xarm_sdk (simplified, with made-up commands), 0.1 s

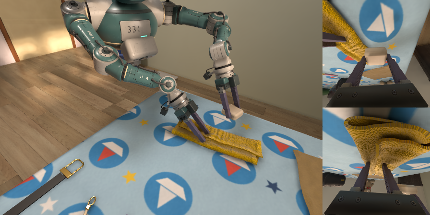R 494 105 23, 59 39 -70, -55 84 0, 36. L 491 236 84, 49 11 -87, -23 97 0, 59. Camera 816 -262 466, -71 40 -58, 47 88 3
right.set_servo_cartesian([494.3, 105.3, 22.5, 179.7, 45.4, -147.0])
right.set_gripper_position(387)
left.set_servo_cartesian([490.8, 236.1, 84.4, -179.8, 29.9, -166.6])
left.set_gripper_position(623)

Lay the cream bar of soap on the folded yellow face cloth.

right.set_servo_cartesian([494.3, 105.3, 24.6, 179.8, 44.9, -146.9])
right.set_gripper_position(281)
left.set_servo_cartesian([490.6, 236.0, 84.9, -179.8, 29.9, -166.6])
left.set_gripper_position(558)
